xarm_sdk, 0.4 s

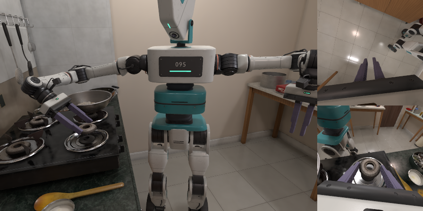R 362 -403 180, -2 74 -67, 100 1 -1, 81. L 371 437 200, 0 0 -100, -64 -76 0, 20. Base. Camera 1034 -1 545, -93 -11 -36, -11 99 -2
right.set_servo_cartesian([362.2, -402.8, 180.4, -178.7, -47.6, 89.5])
right.set_gripper_position(535)
left.set_servo_cartesian([370.5, 437.2, 199.5, -179.8, -0.1, -40.1])
left.set_gripper_position(133)
base.move(0.0, 0.0, 0.0)

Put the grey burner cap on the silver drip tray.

right.set_servo_cartesian([358.2, -411.5, 160.6, -178.9, -47.8, 91.1])
right.set_gripper_position(469)
left.set_servo_cartesian([370.4, 437.3, 199.6, -179.8, -0.1, -40.1])
